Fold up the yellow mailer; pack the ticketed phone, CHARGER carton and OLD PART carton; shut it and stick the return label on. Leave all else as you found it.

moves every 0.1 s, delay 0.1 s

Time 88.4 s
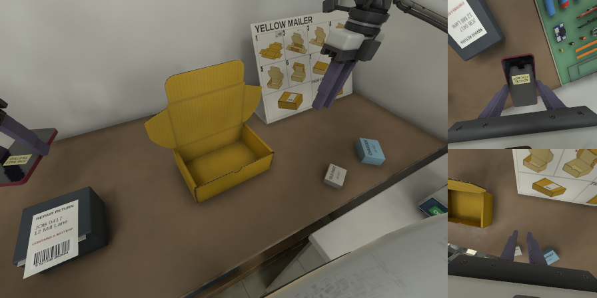C547 R563576359488599493587514548025e611527302 L394581320496596526400498492075e376515229

L550501475499514500500
L550500476500514499500
L550500476500515499500
L550500476499515500500e504493504
L551500476499515500500e506491508
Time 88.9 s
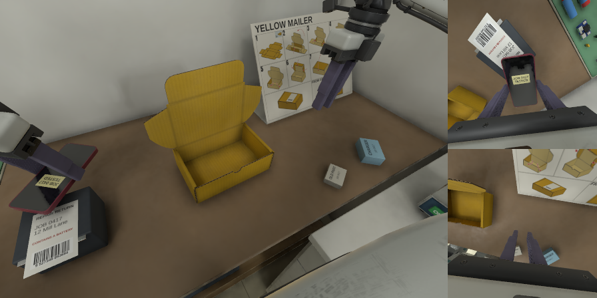C547 R563576359488599493587514548025e611527302 L419581308502596527402497517075e376514228

L551500476499514500500e507492511
L551500481500514500500e510493517
L552500489500515500500e516492525
L553500501500515499500e522492532
L551500513500514499500
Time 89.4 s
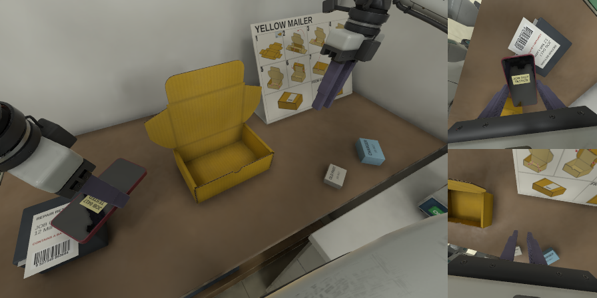C547 R563576359488599493587514548025e611527302 L450581298509597524411496546075e384508240

L550499521500514500500
L548499526501515500500
L548499527501515500500
L547499527501514500500
L546501529501514500500
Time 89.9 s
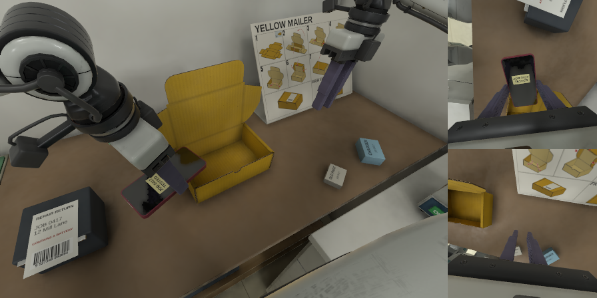C547 R563576359488599494587514548025e611527302 L477581310514597521428496569075e404509261

L545503532501514499500e540508526
L542506535502514499500
L538509537502515500500
L527508530501511500500
L512504515501505500500
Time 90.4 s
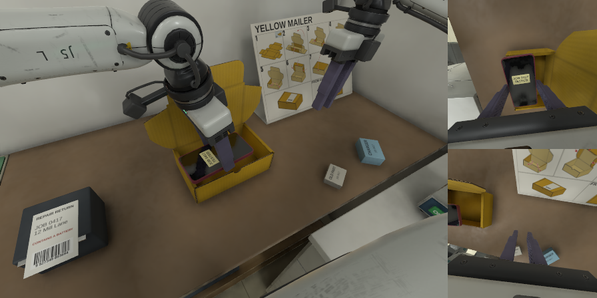C547 R563576358488599494587514548025e611527302 L500585327519597516449496586075e427516273

hold
L498499501
hold
hold
L496517505
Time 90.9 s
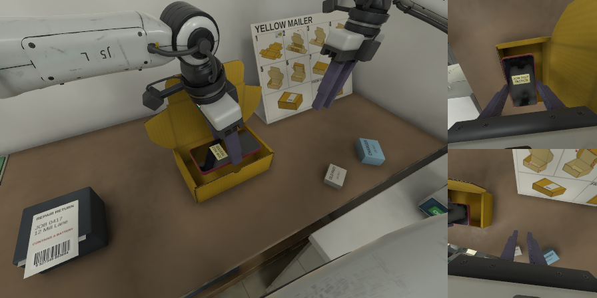C547 R563576358488599493587514548025e611527302 L501585330520597517451495587075e428517274

L494535510
L495543509
L497540506
L499528502
L499515500501500500510
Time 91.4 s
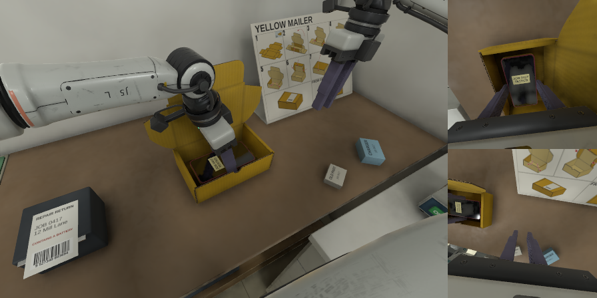C547 R563576358488599493587514548025e611527302 L499602333520597516451495587075e428526276

L499505500501500500509
hold
L500501500
hold
hold
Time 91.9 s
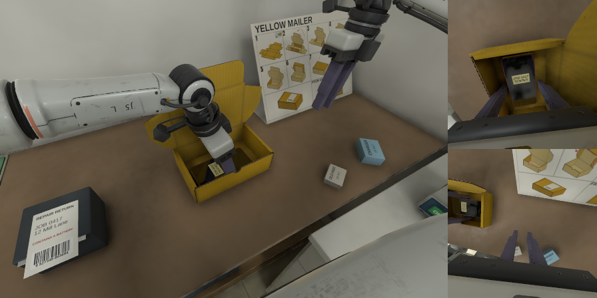C547 R563576359488599494587514548025e611527302 L499606333520596517451494587084e428528276

L500497499
L500483499
L500467499
L501459499
R503501499500500500540 L499461496
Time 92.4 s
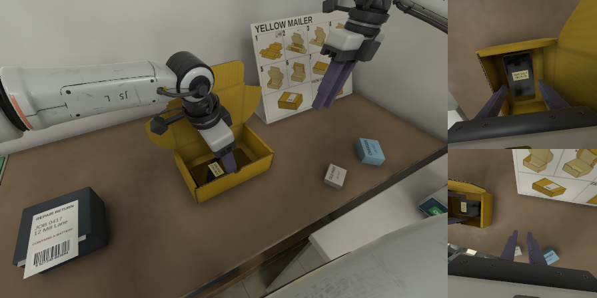C547 R563576359488599493587514548025e611527302 L499599333520596518451494587084e427524275

R521507494501503500540 L491470482500503501500
R540513489503508499540 L482479466500509501500
R547515486506517498540 L474485463500519503500
R547515487510526496540 L469489467500528505500
R547515487511529495525 L465493472500532506500
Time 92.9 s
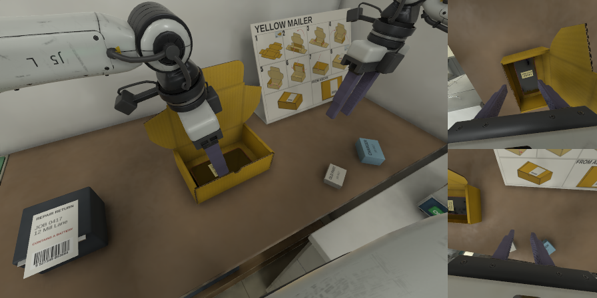C547 R579581354490599503594509532066e624533286 L490583320520597515470492595084e412515268

R547515487511530496500 L463494475500533506500
R547515487511530496500 L461495476500533506500e473499483
R544515487510528496500e512513458 L461495477501533506500
R526509492507517498500 L460495478503532505500
R508503498 L460495478504532504500
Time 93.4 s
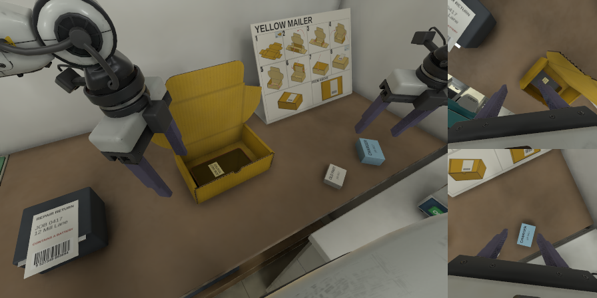C547 R604590347505597524598500479080e632539263 L470580306516599507531489594084e396515257

L460495478504532504500
R500500500499500499500 L461495478504532504500
L461494478504532504500
L463495479503530504500
L478497487502519503500e487502481
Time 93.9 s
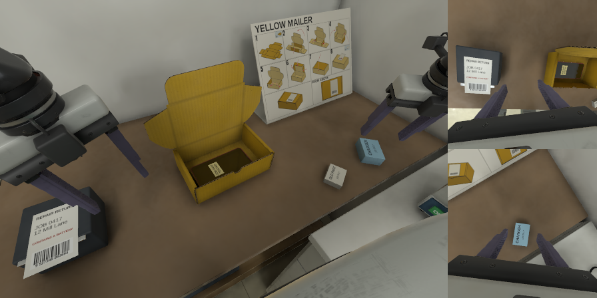C547 R604590347506597525597500477080e632539264 L448576294513599507580485558084e381519241

L493500496e497497494
hold
hold
R500514499 L500500500
R500529499
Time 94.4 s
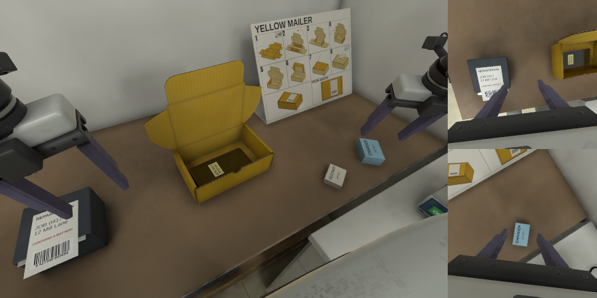C547 R604590347506597525597500478080e633539263 L445576292512599507586486549084e380519239

R501535499
R500532498
R500523498
R500513499e500504498
R500505500
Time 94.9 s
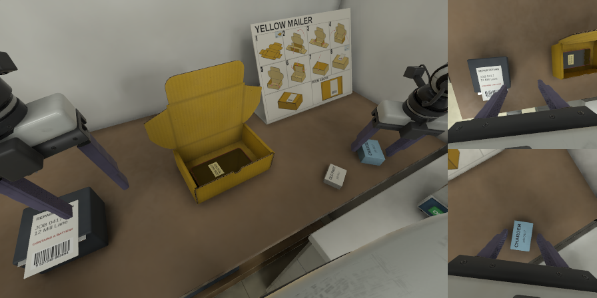C547 R604606346506597525597499478080e633539261 L445576292512599507586486549084e380519239

hold
hold
R500500500500500500464
hold
hold
hold
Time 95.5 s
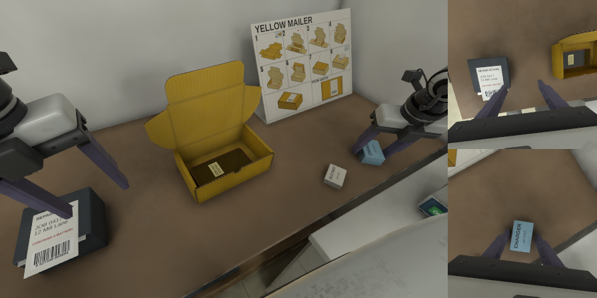C547 R604607346506597525597500478050e633539261 L445576292512599507586486549084e380519239

hold
hold
R500497500500500500494
R500491500
R499478500
R499461500500499500500
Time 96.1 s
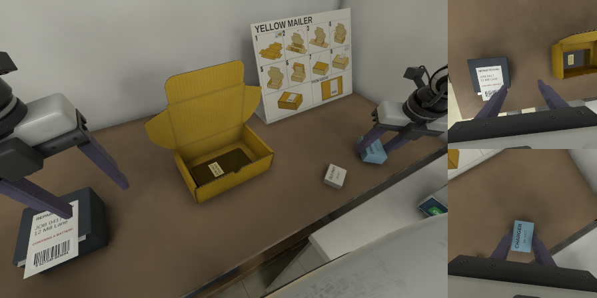C547 R604604346506597525597500478049e633539261 L445576292512599507586486549084e380519239

R491453498500496500500
R477457496500493500500
R463470493499491500500
R453486491499490500500
R449496490500490500500
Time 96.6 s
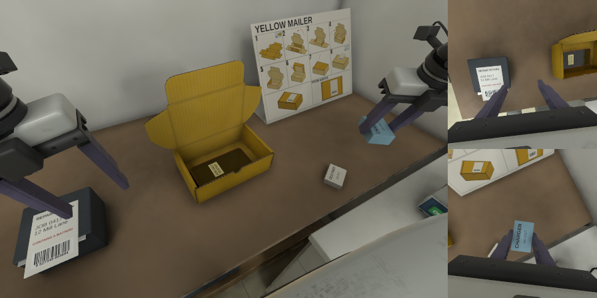C547 R589583343503597526600500491049e631537268 L445576292512599507586486549084e380519239

R448499489500490501500
R447500489500490501500
R447500489500491501500
R447500490499491500500
R447500490499490500500
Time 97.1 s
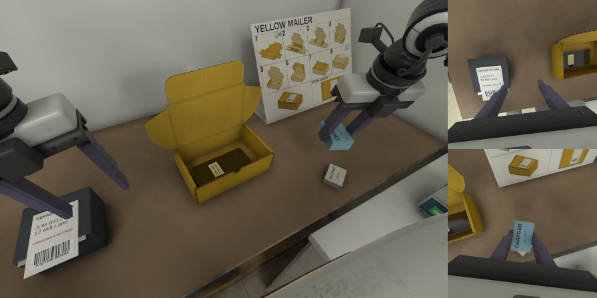C547 R564583338499597526600499507049e627534279 L445576292512599507586486549084e380519239

R447500489500490501500e478489534
R447500489500490501500e476487534
R448500489500490501500e470487535
R447500489500490501500e465489535
R447500489500490501500e463489533
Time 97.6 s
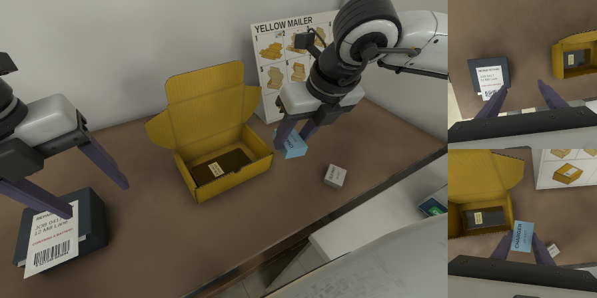C547 R532583331494597525596499527049e610527303 L445576292512599507586486549084e380518239

R448500490500491501500
R448500490500491501500
R447501490500490501500
R447501491500490501500
R447502491500490501500
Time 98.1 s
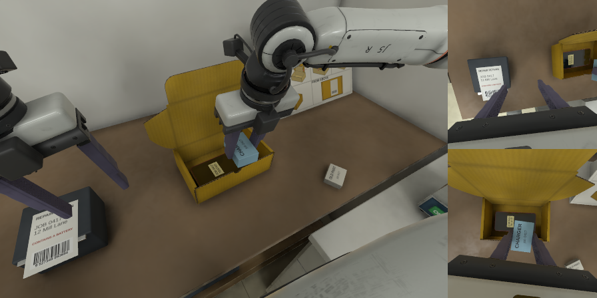C547 R503584326489597523590500544049e585523319 L445576292512599507586486549084e380518239

R459503493500492500500e461494511
R481502497e483495504
Re499501501
hold
hold
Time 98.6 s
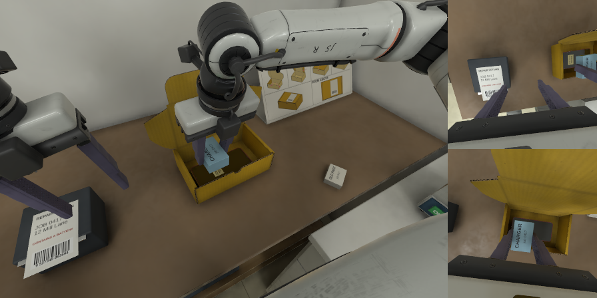C547 R492585324487597522587500550049e574522322 L445576292512599507586486549084e380519239

hold
R497515505
R495531509
R496538508
R497536505
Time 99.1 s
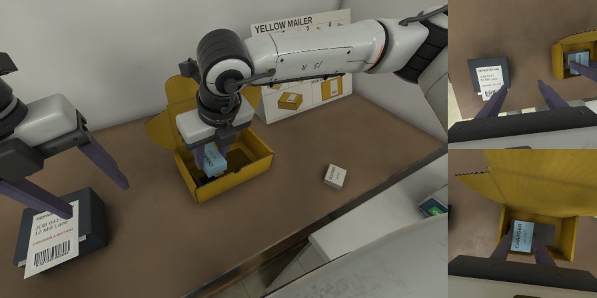C547 R490596327488597522587499550049e573527323 L445576292512599507586486549084e380519239

R499526502
R500515500500500501510
R500506500500500501508
hold
hold
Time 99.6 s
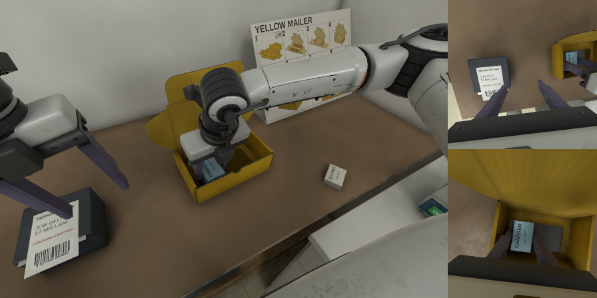C547 R490604327487597522587500550059e573532323 L445576292512599507586486549084e380519239

R500497500
R500485499
R500472499e500482498
R501466499e502481498
R504467498e504484497
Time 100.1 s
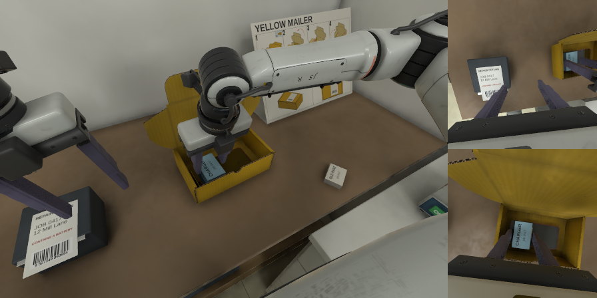C547 R490593327487597522587500550057e574526323 L445576292512599507586486549084e380518239

R522474497499503499500
R542483495498506499516
R552489496497513499500
R554495497496520499500
R554501499495523498500
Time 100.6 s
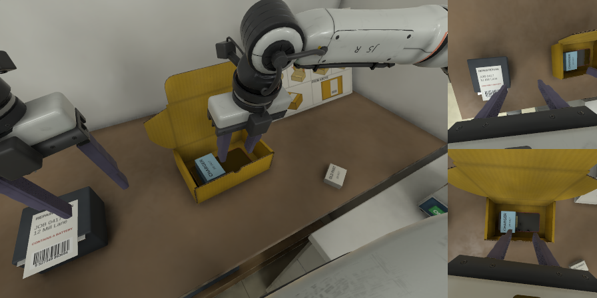C547 R508584325491597521593501537057e587523318 L445576292512599507586486549084e380518239

R554504500494524498500
R554505501494523498500
R554505501494523498500e538507471
R554505501494523499500e537508467
R554505501494523501500e534510463
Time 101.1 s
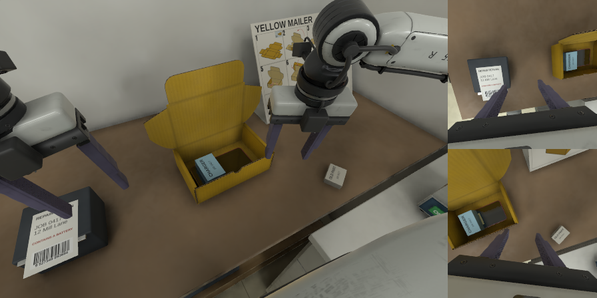C547 R541587325500599511599501489073e613528300 L445576292512599507586486549084e380519239

R554506500494523501500
R554505501495523501500
R553504501495523500500
R550504501495521500500
R530503500497513500500
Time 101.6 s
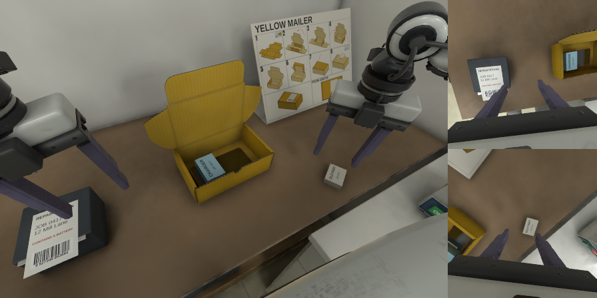C547 R570589326500600501586501449073e628535279 L445576292512599507586486549084e380519239

R510501500
hold
hold
R500500500500500500500
hold
R500508500
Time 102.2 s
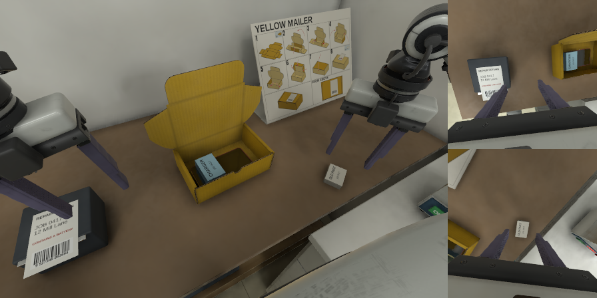C547 R572589326500600500584500445073e628535277 L445576292512599507586486549084e380519239

R499523500
R500533499
R500536499
R500529499
R500518500
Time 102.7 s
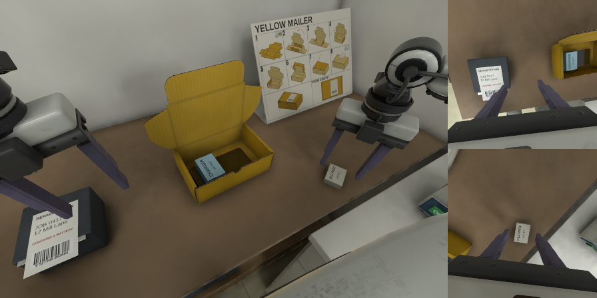C547 R572602326500600500584500445073e629536276 L445576292512599507586486549084e380518239

R500509500500500500463
hold
hold
hold
hold
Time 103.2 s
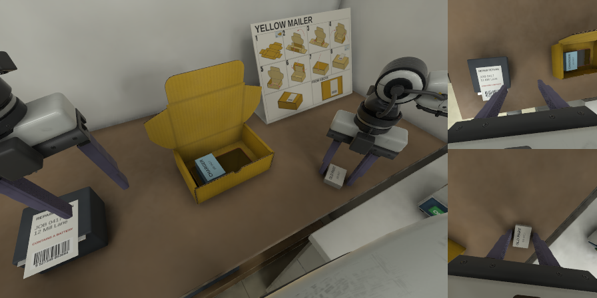C547 R572607325500600499584500445041e629536276 L445576292512599507586486549084e380519239

hold
R500497500
R500491500501500500494
R500479500500499500500
R499463500500496500500
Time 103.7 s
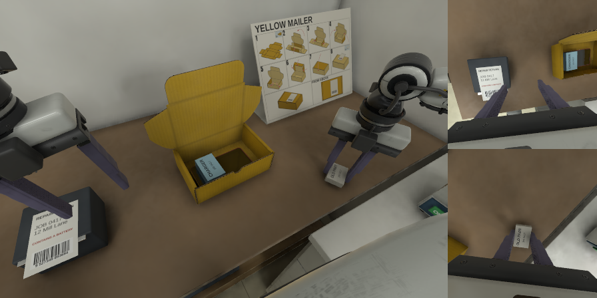C547 R572603325500600500584500446040e629536276 L445576292512599507586486549084e380519239

R493455502500491500500
R482456504499483500500
R470467508499478499500
R459483511500477499500
R452494512500477500500e473487540
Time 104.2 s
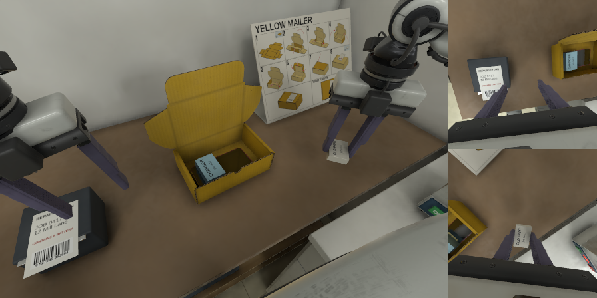C547 R560584329501600500597499475040e622532289 L445576292512599507586486549084e380518239

R450499512500477501500e470486538
R450499512500477501500e467488536
R450501511500477500500e464489534
R450502510501478500500
R450502508501478501500
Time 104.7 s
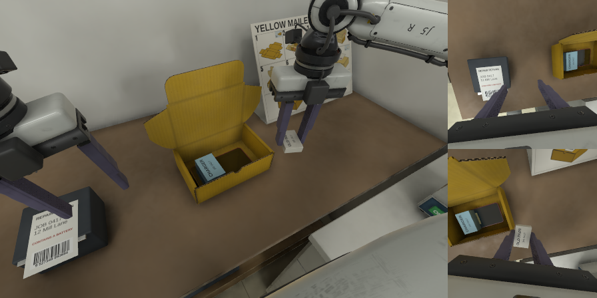C547 R533583335501600500598499518040e602525309 L445576292512599507586486549084e380518239

R450503504500477501500
R450504500500477501500
R461505498501483501500
R481502499501492501500
hold
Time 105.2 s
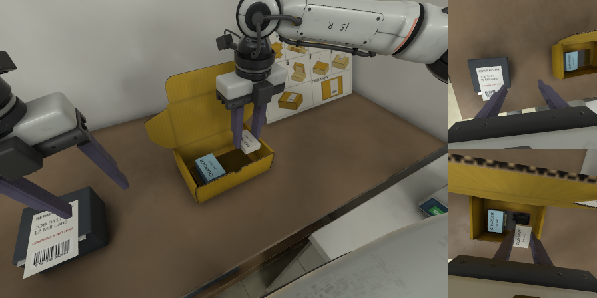C547 R511585335501600500587499549040e584524319 L445576292512599507586486549084e380518239

hold
hold
R497516506
R494531511
R495538510
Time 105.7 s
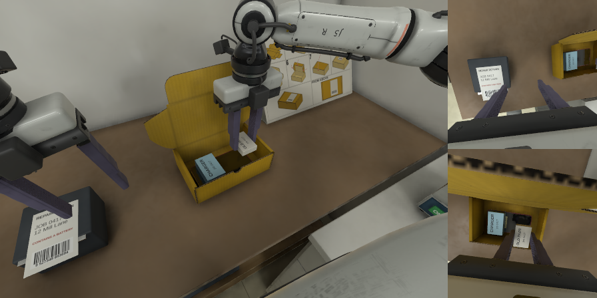C547 R510592338500600500587500549040e583527320 L445576292512599507586486549084e380518239

R497537506e497511502
R499527502
R500514501500500500510
R500506500500500500509
hold
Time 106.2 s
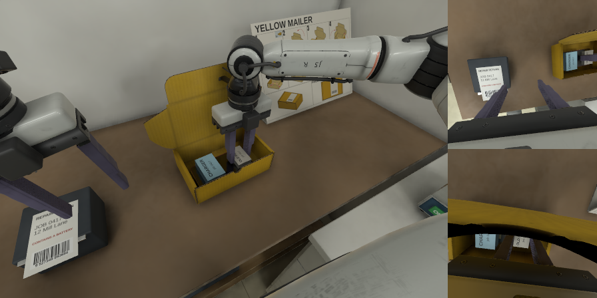C547 R509604339500600500587500549040e582531321 L445576292512599507586486549084e380518239

hold
R500497500
R500484500
R501470500 L502497502500500500460
R501464499 L511481510501500498460
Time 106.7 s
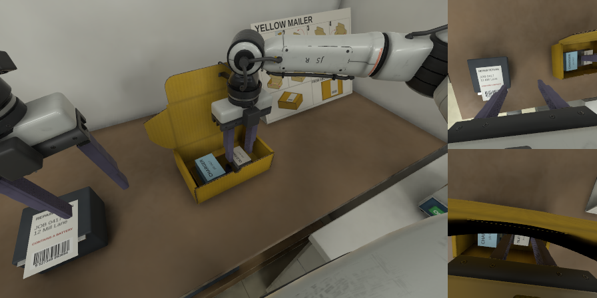C547 R509597339500600500587500549049e582529320 L445576292512599507586486549084e380518239

R503464497500500500460 L520465519502500496460
R516466492499500501460 L525458524503501494500
R531469489499500502460 L526457524505501492500
R541475498498500503500 L526456524506500491460
R545481511497500503472 L526458525506499490460e514486510
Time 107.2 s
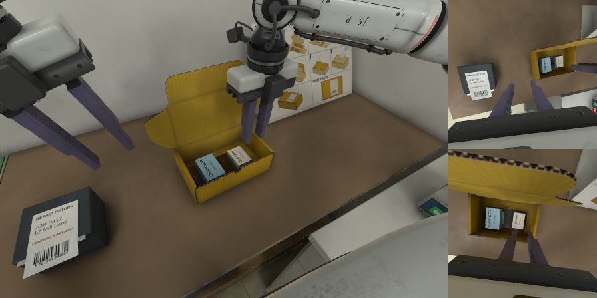C547 R521580337497600499587503549009e594524315 L458554304524596513584473547044e388511248

R546486521497500504500 L527463529506500490460e516488512
R544488525497500504500 L527468533506500490460e518492515
R538489530497500504500 L528478539506500490479
R528489536498500503500 L528488544506500491500
R505493541498500503500 L528498547506500491500
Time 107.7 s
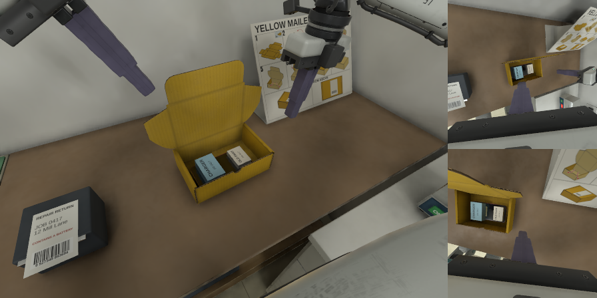C547 R543573351488599494586513549000e605526308 L473539324541589522577454544000e399508257

R480497543498500503500e465492523 L527503548506500491500
R464499541499500502500e455491526 L525506548504499493500
R461499535e453492523 L524506545503499495500
R475501520 L516504528
R490501507 L505502510
